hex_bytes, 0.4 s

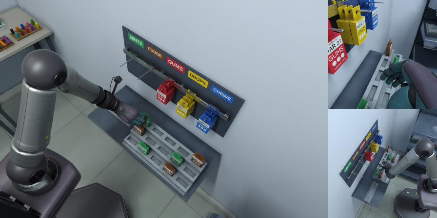R -78 898 577, 36 84 42, 77 -1 -64, 67, tips 15 6 125, 21 88 126, 4 88 126, -13 89 122, -27 90 109. Base. Camera 1144, 4 83 56, 100 -4 0

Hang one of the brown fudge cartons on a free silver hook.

5FE7B7AE18008008004DD800800800800800800800800800800800800800800800800800800
